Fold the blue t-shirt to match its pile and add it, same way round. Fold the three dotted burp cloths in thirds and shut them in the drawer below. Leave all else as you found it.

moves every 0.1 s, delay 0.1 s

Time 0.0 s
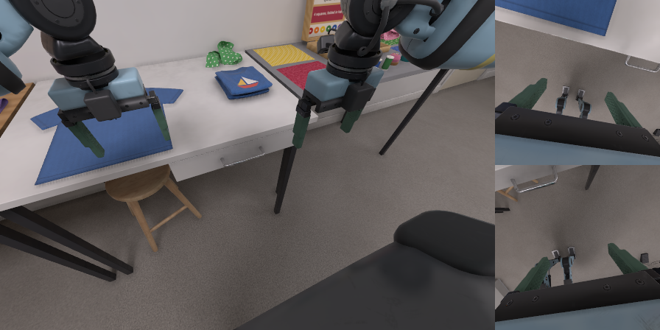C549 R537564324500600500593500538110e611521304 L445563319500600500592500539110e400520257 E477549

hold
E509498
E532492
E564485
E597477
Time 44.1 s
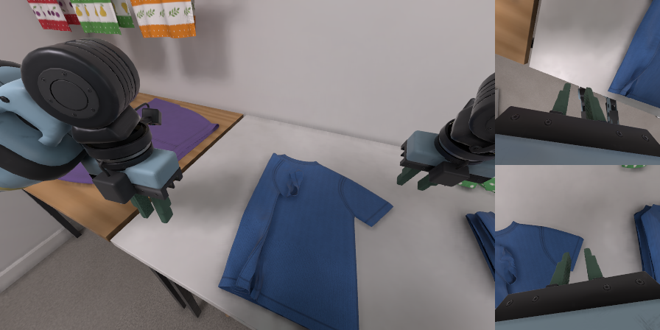C540 R585573320516593533590499457026e634532250 L464569297500600500596500473027e396547286 E500540

R501504502 L540503482500502500500
R501505502500499500500 L544505480500502500500
R500506502 L545507479500502500500
R499508502500499499500 L545508480500502499500
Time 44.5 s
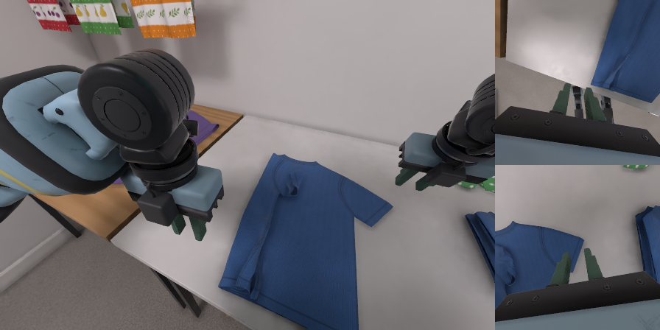C540 R585574320516593533591499458026e634533250 L481571289499600500595501470027e413547292 E500540

R499509502 L544509480500502499500
R499509502500499500500 L543510481
R500510502500499500500 L543511482500502500500
R500511502500499500500 L542512482
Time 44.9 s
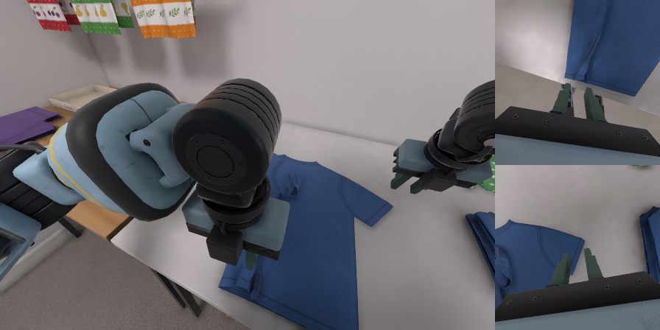C540 R585578321516593534591499459026e633535251 L501575280500600500595500468027e433547295 E500540

R499511503500499500500 L541513482500502499500
R499512503 L540514482500502499500
R499513502500499500500 L539516483500502499500
R499515502 L538519485500502500500
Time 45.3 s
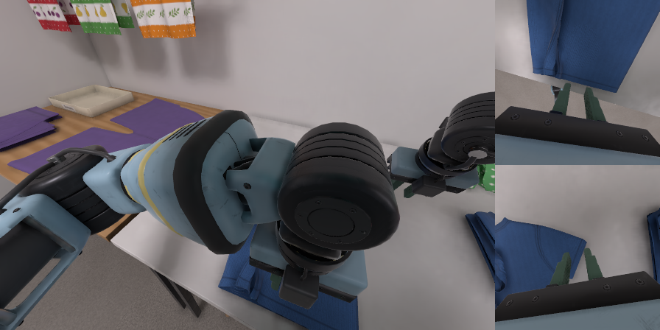C540 R585583322516593534592498460026e633536252 L517580273499600500594500465027e446549295 E500540

R498517502 L535524486500502500500
R498518502 L531526488500502499500e526508492
R498516503 L525524491
R498512502 L518517494500501499500
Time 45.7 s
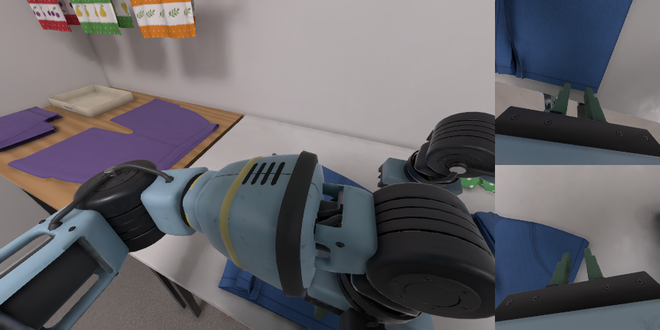C540 R584591323516593534592498461026e633539253 L533592266499600500593500462027e463553290 E500540

R499508501 L511511496e510511495
R500504500 L505506498e505510497
L501502499
hold
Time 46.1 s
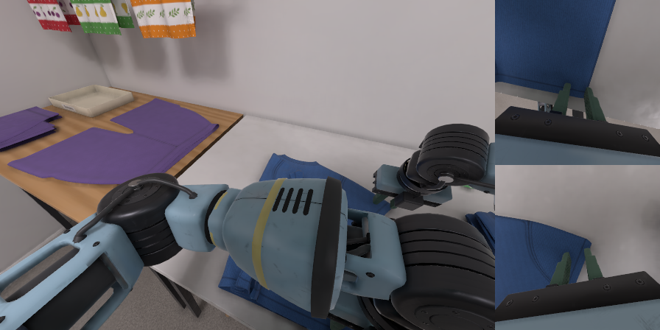C540 R584594324516593534592498461026e632540253 L538596264500600500592500462027e466556289 E500540

hold
L500500500
R500502500 L500502500
R500504500 L500504500
R500505499 L500505500
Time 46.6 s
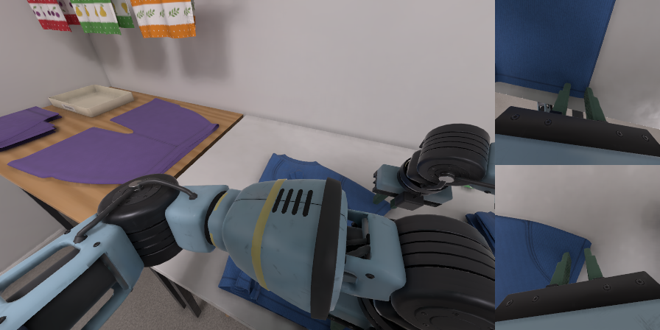C540 R584594324516593534592498461026e633540253 L538596264500600500592500462027e466556289 E500540

R499505499 L500505500
R500505500 L500505500
R500504501 L500504500
R501503501
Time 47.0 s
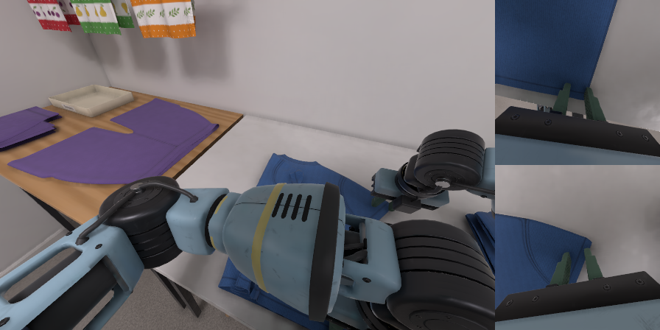C540 R583596324516593534592498461026e633541253 L538598264500600500592500462027e466557289 E500540

R500503501 L500503500
R501503501
R501503501 L500502500500501500500
R501503501
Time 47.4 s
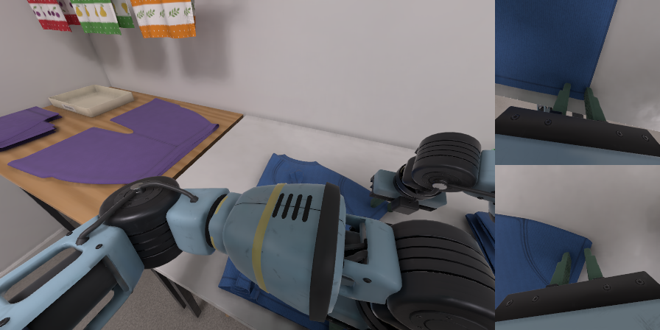C540 R584598324516593534592499461026e633542254 L538598264500600500592500462027e466557289 E500540

L500503500500500500500
hold
hold
R500503501500500499491 L500502500500500500491
R499503502 L498502501
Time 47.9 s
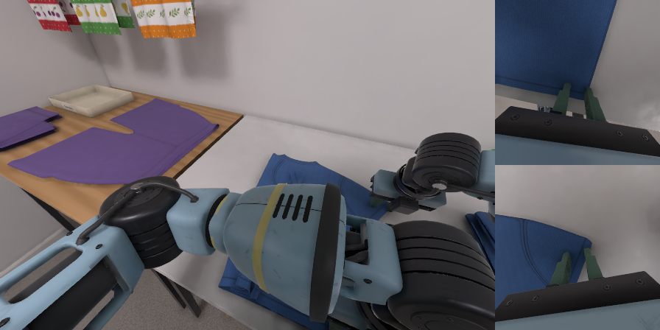C540 R584598324516593534592498461024e632542254 L538598264500600500592500461022e466557289 E500540

R497503502499500500500 L497503502500500500491
R496503502499500500492 L496502502499500500492
R496503502 L496502502499500500494
R497503502500500500496 L496503503
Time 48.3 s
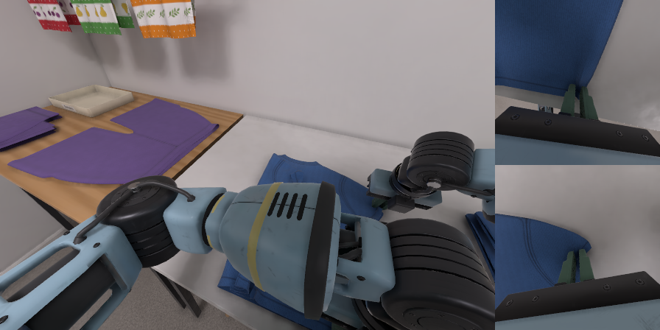C540 R582598325516593534592498461009e632542255 L537598265500600500592500461006e465557289 E500540

R497503502 L496503502500500500497
R498504501500500500497
hold
L499502501
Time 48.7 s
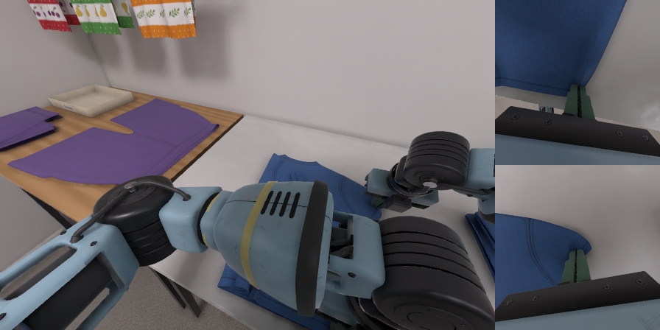C540 R581598326517592534592498461002e631542256 L536598265501600500592499461003e463557290 E500540

hold
L500503501
L500503501
hold
R500503500
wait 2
R499501501499500500500 L500502501e499497501
R499499501 L500501501e498493502
R498494501499500499500 L499500501499500499500e495492503
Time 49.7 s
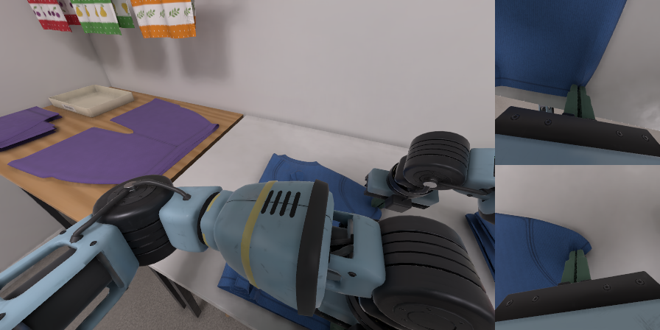C540 R581598326517593534592497461002e631541256 L536598265500600500592500461003e463556290 E500540

R497488501499500497500 L499498501499500497500e493492503
R496483502498500496500 L499495501499500496500e492495503
R495481503498500496500 L499494500498500496500
R493481503498500495500 L499493500498500496500
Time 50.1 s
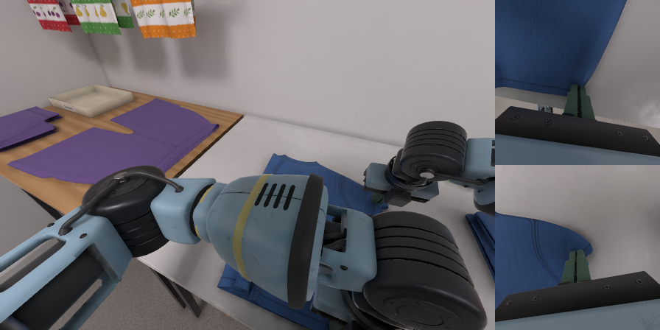C540 R580592326521593532592493461002e628538260 L535596265505600498592495461003e460554291 E500540

R492481503498500495500 L498493501498500496500
R491481504498500495500 L497494501498500495500
R490483504498500495500 L497494501497500495500
R489483505498500495500 L497493501497500495500
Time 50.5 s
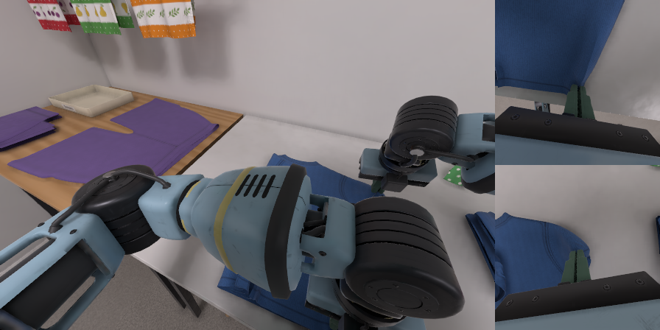C540 R576583328528592529591485461002e622534266 L534593266511599495591487462003e455555292 E500540

R488484505498500495500 L496494502498500495500
R486485506498500495500 L495494502498500495500
R484487507498500494500 L495494502498500496500
R483488507498499494500e478482514 L494495502497500496500
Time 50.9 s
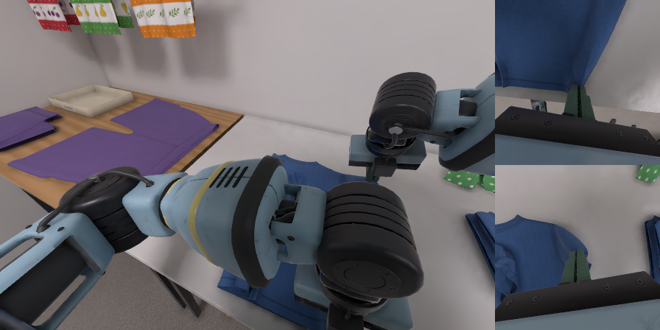C540 R570577330535590526589477462002e614530273 L532590267519598491590479462003e450557293 E500540

R484490507499499495500e477478512 L494496502497500495500
R483491507499500495500e477484512 L493496502498500495500
R482492507498500495500e475485512 L493496503498500495500
R482493507498500495500e474485511 L493497503498500495500
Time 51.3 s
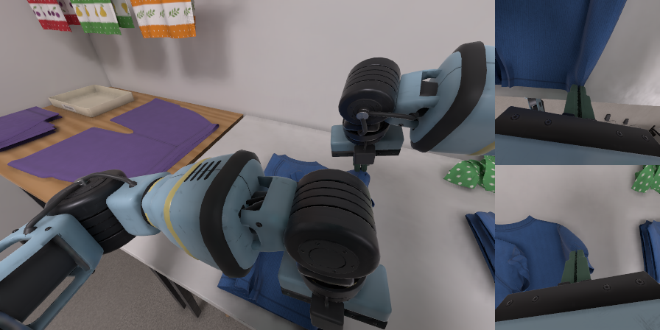C540 R563572334542588524587468463002e604522279 L529588268526596488588472463003e443559294 E500540

R481493508498500495500e473489511 L492498503498500495500
R481496508498500495500e471493512 L492498503497500495500
R481497508498499494500e470490510 L493498503497500495500
R481499507498499494500e470489508 L493499503498500495500
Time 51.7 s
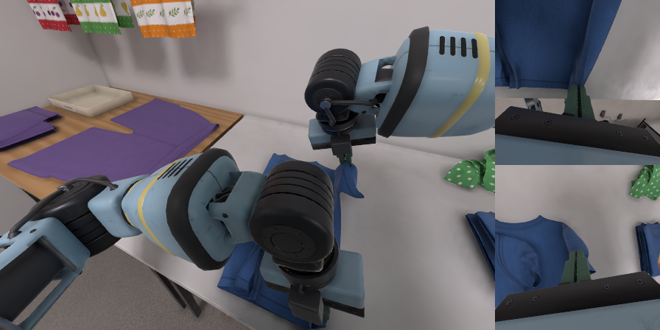C540 R555570337549585521585460464002e591517284 L526587269533593484586464464003e436562293 E500540

R481501507499500495500e471494508 L492500503498500495500e485515496
R481502508499500495500e471499508 L492501503497500495500e486517495
R481503508498499495500e469498507 L493501503497500495500
R481504507498499495500e467495505 L493501503498500495500
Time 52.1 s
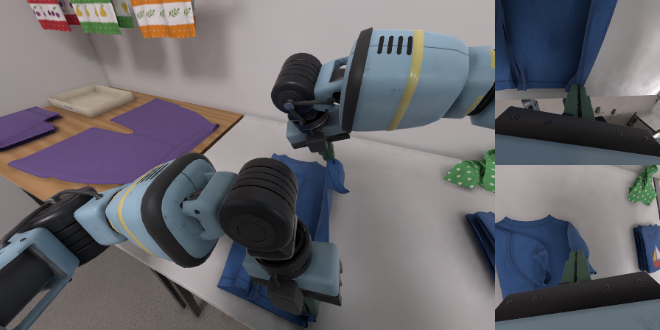C540 R546570340555581519581452466002e578515287 L523587271540590481583456466003e429568292 E500540

R482505507498499495500 L493501502498500495500
R482506507498500494500 L493501502498500495500
R483508507498500494500 L493503503497500495500
R483510507498499494500 L494504503497500494500
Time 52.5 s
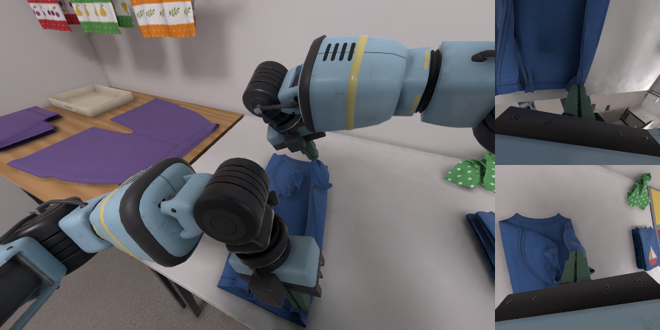C540 R538572344562577517577445468002e564517289 L520588272547586478579449467003e422572289 E500540

R484512507498499494500 L495504502498500494500
R486514506498499495500 L495504501498500495500
R487515505498499495500 L496505501497500495500
R489515505498500494500 L497505502497500495500
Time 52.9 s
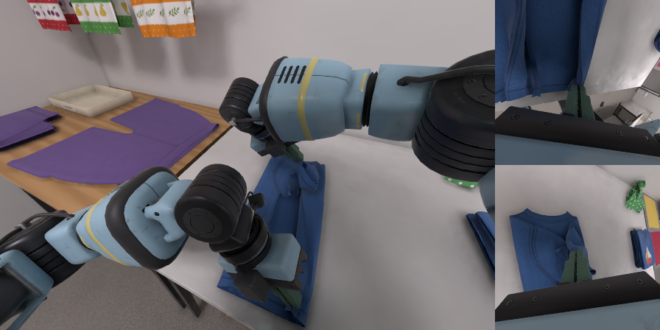C540 R532578346568572515572438471002e552524291 L517589273553581475575441470003e416577286 E500540

R490516504498500494500 L497505501497500495500
R491517504498499494500 L497505501498500495500
R493517503499499495500 L498506500498500495500
R494516502499499496500 L499505500498500495500
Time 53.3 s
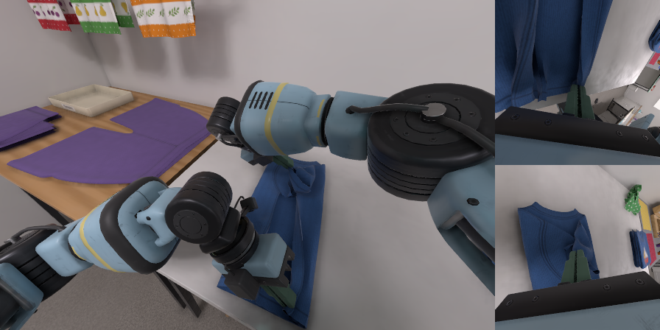C540 R528584348573567513567431473002e544530291 L516591273559576472570435472003e413581283 E500540

R496514502499499496500 L500504500498500496500
R498509501499500497500
R499505500e497510500 L500501501499500499500
R500502500e500507501
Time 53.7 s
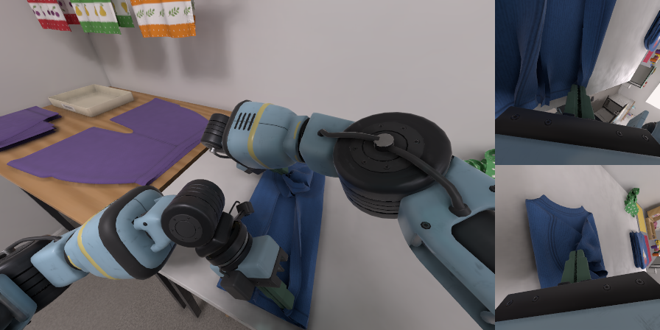C540 R526590349577562513563427475002e538537290 L516593273563572470567430474003e410584281 E500540

Re500503501 L500501500
hold
hold
hold
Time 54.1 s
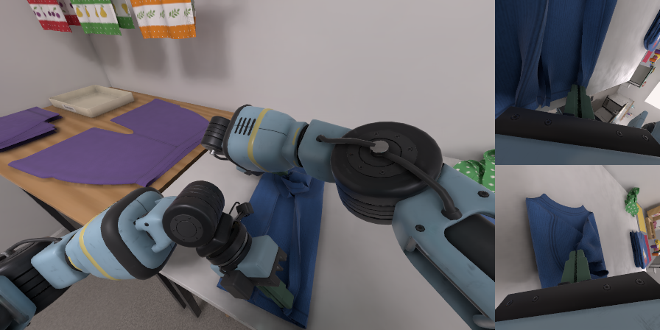C540 R526591349577563513563427475002e538539291 L516594274563571469566430474003e410585280 E500540

R500500500
hold
R500500500499500500523 L500500500500500500521
hold
hold
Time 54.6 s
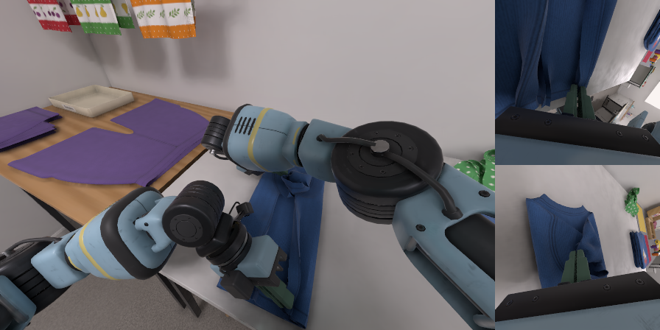C540 R526591349577563512564427475002e538539290 L516594274563571469566430474019e410585280 E500540

hold
hold
hold
hold
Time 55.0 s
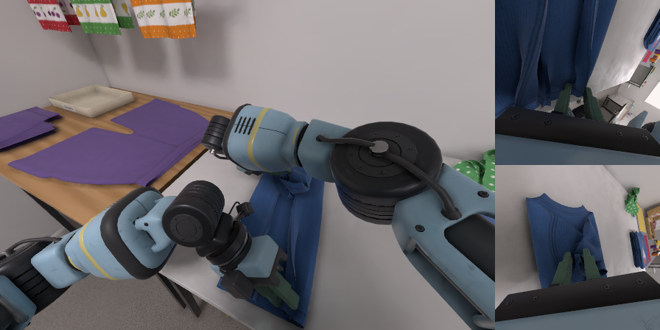C540 R526591349577563512564427475025e538539290 L516594274563571469566430474024e410585280 E500540

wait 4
Re501505502
hold
Re503507502
R498497501 L498497500
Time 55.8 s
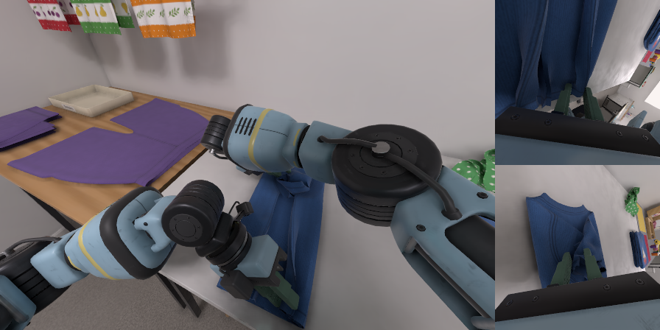C540 R526591349577563512563427475025e539540291 L516594273563571469566430474024e410584280 E500540

R496495500 L496495501
R493489500 L493490504
R492486500501500501500e496499499 L490485506501500501500
R494485499503500505500e507492503 L486483506503500504500
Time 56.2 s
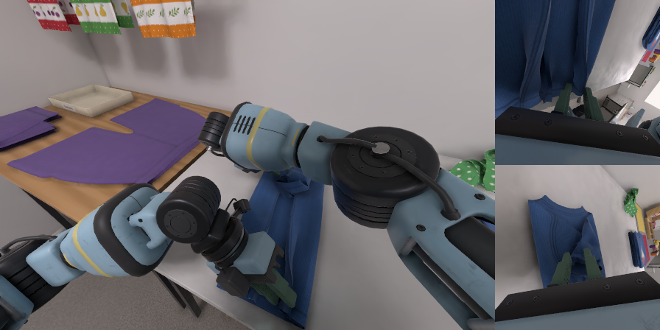C540 R523587349577563512564427475025e537540290 L513590275563571469567430474024e408582281 E500540

R498486498504500509500e521481504 L484484507504500508500
R502487497505501511500e527476504 L484485507505500511500
R504489495505501513500e531475504 L484486507506500512500
R507491494505501513500e535474501 L484487506506500512500e501485507
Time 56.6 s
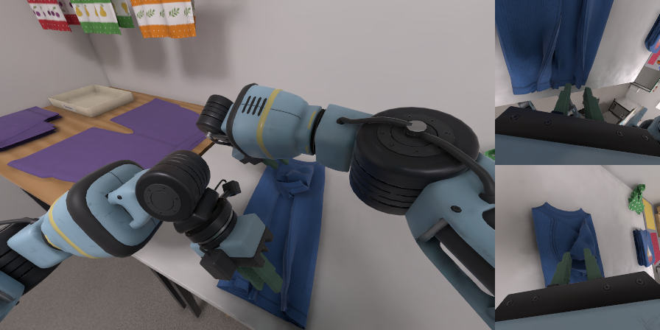C540 R523582348568572516573438470025e548530292 L506583278553581475575441469024e408571286 E500540

R508492494505501513500e535476499 L484488506505500512500e503473510
R509492494505501513500e536481498 L483489507505500513500e500469510
R510492494505500512500 L480489508506500513500
R511490494504500513500 L478489510506500512500
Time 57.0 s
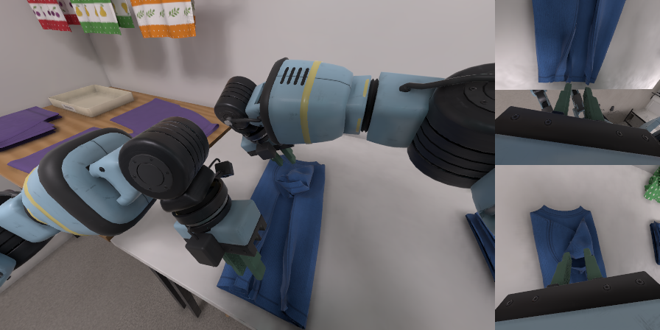C540 R526578346554581521582454466025e560523291 L500579280539590481583457466024e408563289 E500540

R512490494503501513500 L475490512505500511500
R513490494503501513500 L470490514505500511500e487472499
R514491493502501513500 L466490515505500512500e481463496
R517490491502501513500 L463490516505500512500e478460492
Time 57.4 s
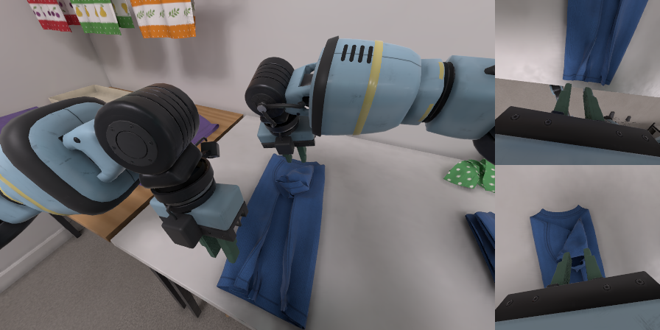C540 R532573342536590527589476463025e581519288 L487573286521597491590477463024e403548289 E500540

R518491491502501512500 L462491518505500511500e477461488
R517493493502500510500 L465493517504500510500e480471488
R514493495502500509500 L470494514504500508500e484474488
R510496496501501506500 L479496510503500506500e488482491
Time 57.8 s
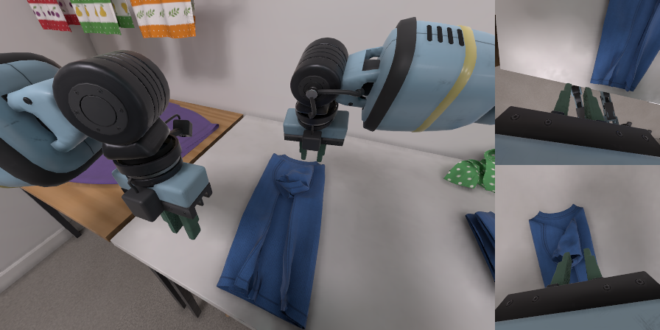C540 R539570339520593530592493462025e596520282 L471570294505600498592495461024e393534284 E500540

R506497497500500504500 L487497506
R503499499500500502500 L494499503500500502500
L498500501
hold
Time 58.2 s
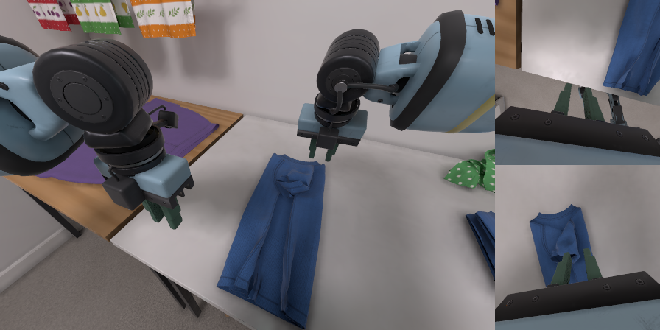C540 R542568338515594530592498461025e600520280 L466569296501600500592499461024e392532282 E500540

hold
hold
B497502497
B490507492
B481513485
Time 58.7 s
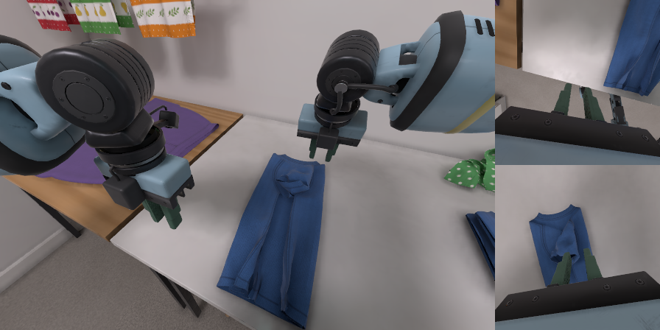C540 R542569338515594530592498461025e599520279 L466569296500600500592500461024e391531282 E500540

B473518478
B466523472
B460528467
B455531463
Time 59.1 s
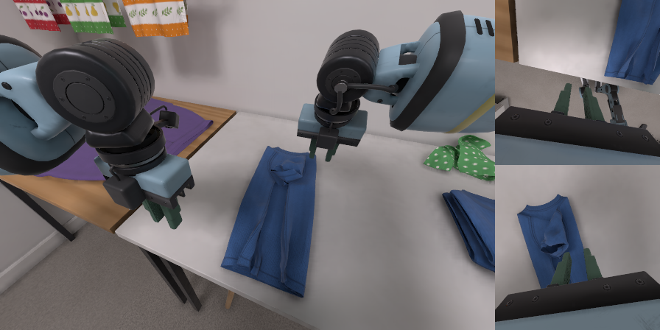C540 R542569338515594530592498461025e599520276 L466569296500600500592500461024e391532281 E500540

B451534459
B448536457
B447538455
B447538455
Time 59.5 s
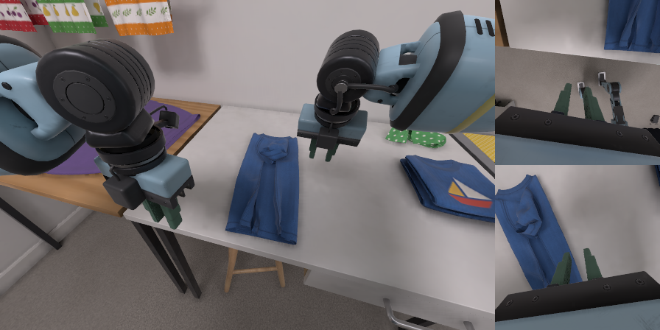C540 R542569338515594530592498461025e599520276 L466569296500600500592500461024e391532281 E500540

R499500500 B447537456
B450535459
B454532461
B458529465
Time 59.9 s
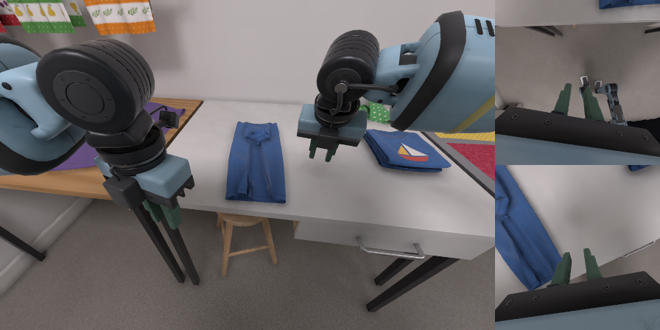C540 R542568338515594531592498461025e599520277 L466569296500600500592500461024e392532282 E500540

B464525470
B471520476
B478515482
B486509488
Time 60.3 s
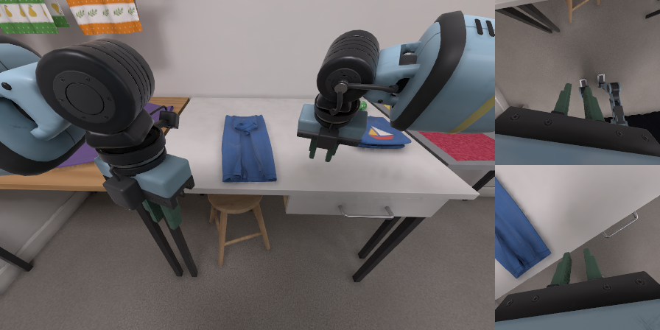C540 R542568338515594531592498461025e600520279 L466569296500600500592500461024e392532283 E500540

B494504495
L501501501500500500500
hold
hold
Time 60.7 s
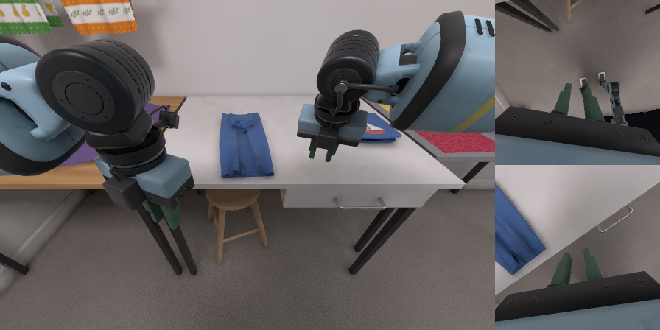C540 R542569338515594530592498461025e600520280 L466569296500600500592500461024e392532282 E500540

hold
hold
R499501500
R497502498499501502500
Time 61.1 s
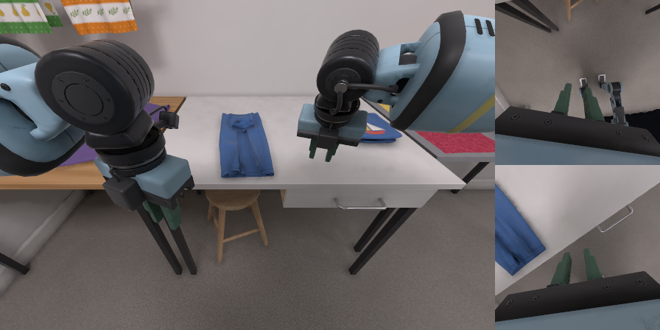C540 R542569338515594530592498461025e599520281 L466569296500600500592500461024e392532282 E500540

R494504496498501505500
R491505494497502507500e503502499
R487507491496503509500e503502499
R483507488494504512500e503502499
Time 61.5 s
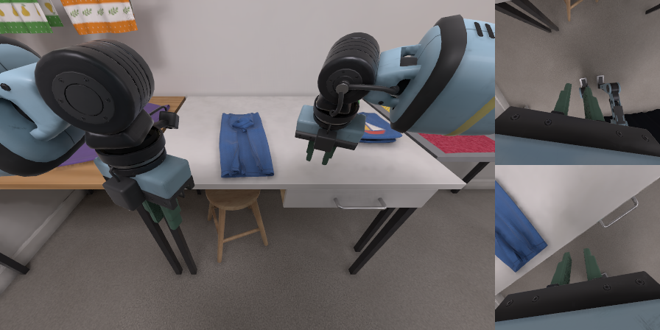C540 R538570336508596527591504458025e600521280 L466569296500600500592500461024e392532282 E500540

R480508485492505514500e505503498
R478507483491506516500e505503498
R475505481490508518500e507507498
R472502479488510520500e507507498
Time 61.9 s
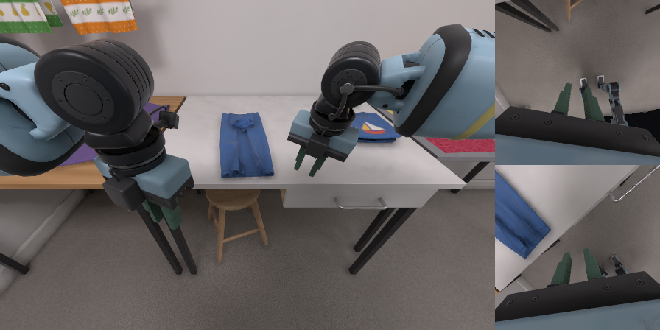C540 R529574329488598515584519450025e602523280 L466569296500600500592500461024e392532282 E500540

R469499476486511522500e508506497
R468495476483513523500e508507497
R468491476481515524500e508508497
R467485477478517524500e510509496
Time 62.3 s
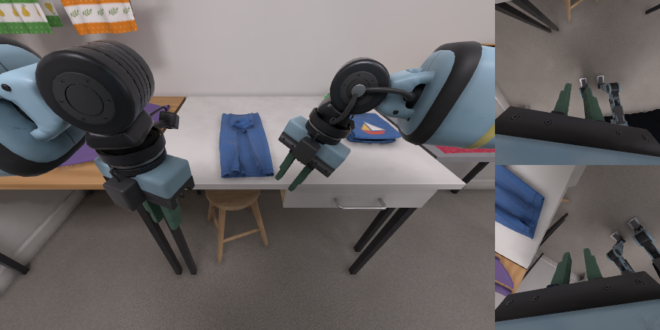C540 R517573320461592501568529433025e605525279 L466569296500600500592500461024e392532282 E500540

R468478479476518524500e508510497
R470474482473519525500e509509495
R474469487471521525500e510510495
R478464494468522524500e512510494
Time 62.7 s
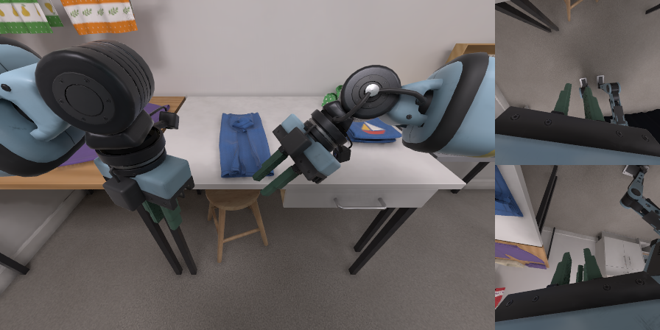C540 R501562310425564486530516406025e610529276 L466568296500600500592500461024e392531282 E500540

R481462500467523524500e511510494
R485463508469523524500e509511495
R490465514473522523500e510510494
R496468520476522522500e508511495
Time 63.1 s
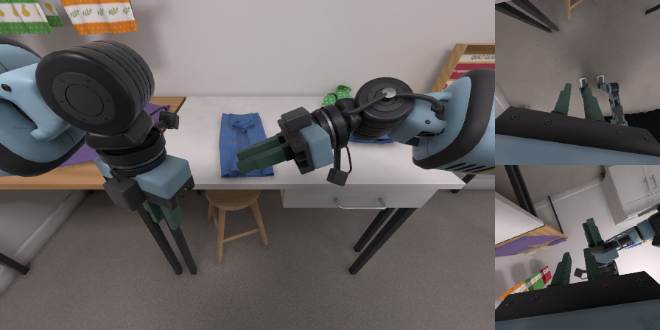C540 R494546312404527495498474403025e614533274 L466569296500600500592500461024e392532282 E500540

R502474523476523520500
R508480526475523518500
R513486528475523517500
R518493529475523516500
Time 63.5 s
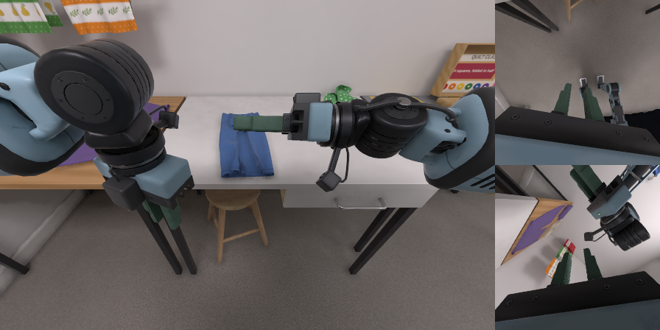C540 R496535322403502524480437425025e618537271 L466569296500600500592500461024e392532282 E500540

R521501528474522514500
R524508526474522512500e508508493
R526514522474521511500e508511493
R528520519475521509500
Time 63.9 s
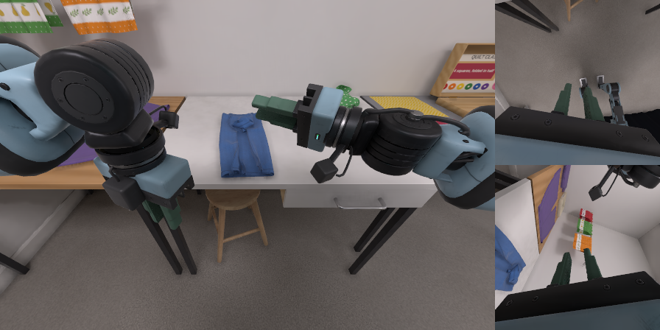C540 R505537334417499556477410464025e621541268 L466569296500600500592500461024e392532282 E500540

R528524515476520508500
R528527511477519507500
R527529507478518505500e506506494
R526530502479517503500e504506495
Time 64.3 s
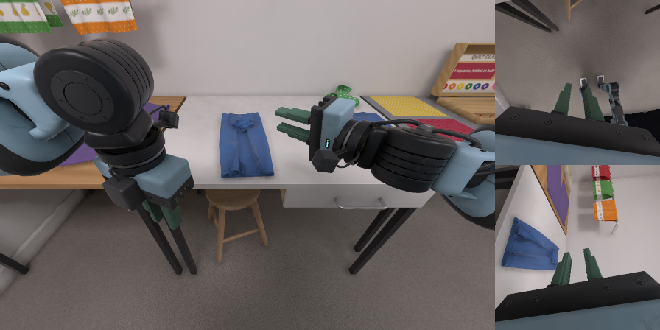C540 R518548340437514576484401505025e624543265 L466569296500600500592500461024e392531282 E500540

R525529498481515502500
R524528496483514502500
R522526494484513501500
R519524493486511500500
